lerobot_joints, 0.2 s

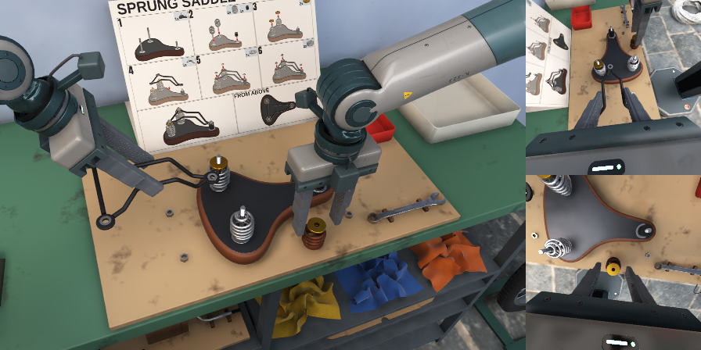R joints 125 26 -117 120 -67 67 82, 485 -92 81, 0 0 -100, -1 -100 0, 58. L joints 105 49 -91 100 124 -71 -41, 600 155 161, -1 -58 -82, -100 0 1, 50. Torso joints 591. Base. Camera 109 207 676, 61 -31 -73, -38 -92 8
{"right_j1.pos": 124.9, "right_j2.pos": 25.8, "right_j3.pos": -117.3, "right_j4.pos": 120.0, "right_j5.pos": -66.5, "right_j6.pos": 67.1, "right_j7.pos": 82.1, "right_grip.pos": 46, "left_j1.pos": 104.8, "left_j2.pos": 49.3, "left_j3.pos": -91.3, "left_j4.pos": 100.2, "left_j5.pos": 123.7, "left_j6.pos": -70.7, "left_j7.pos": -40.7, "left_grip.pos": 39, "t1.pos": 590.6, "forward.pos": 0.0, "left.pos": 0.0, "turn_left.pos": 0.0}

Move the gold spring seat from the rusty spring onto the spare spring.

{"right_j1.pos": 124.6, "right_j2.pos": 25.7, "right_j3.pos": -117.5, "right_j4.pos": 120.3, "right_j5.pos": -67.0, "right_j6.pos": 66.7, "right_j7.pos": 82.5, "right_grip.pos": 46, "left_j1.pos": 104.8, "left_j2.pos": 49.3, "left_j3.pos": -91.2, "left_j4.pos": 100.2, "left_j5.pos": 123.7, "left_j6.pos": -70.7, "left_j7.pos": -40.7, "left_grip.pos": 31, "t1.pos": 590.7, "forward.pos": 0.0, "left.pos": 0.2, "turn_left.pos": 0.0}
